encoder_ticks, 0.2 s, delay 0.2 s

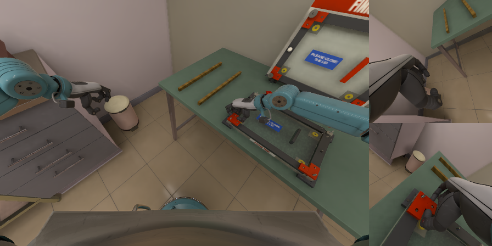R joints 73 60 -81 100 78 -40 -4, 529 -243 22, 0 2 -100, 73 68 1, 15, tips 16 26 106, 18 66 108, 6 45 62. L joints 54 73 -42 120 66 -64 25, 493 321 138, 1 0 -100, -95 31 -1, 22, tips 17 -22 106, 17 -73 108, 6 -44 74. Torso joints 258. Base. Head 0 55. Camera 160 0 501, 57 0 -82, 0 -100 0
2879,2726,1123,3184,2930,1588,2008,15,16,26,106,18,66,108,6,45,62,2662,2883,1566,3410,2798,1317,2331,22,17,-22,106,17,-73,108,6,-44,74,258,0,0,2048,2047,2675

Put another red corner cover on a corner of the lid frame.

2879,2726,1123,3184,2931,1587,2007,14,16,25,107,19,66,108,6,45,62,2662,2883,1567,3410,2798,1317,2331,22,17,-21,106,16,-73,108,6,-43,74,258,0,0,2048,2049,2674
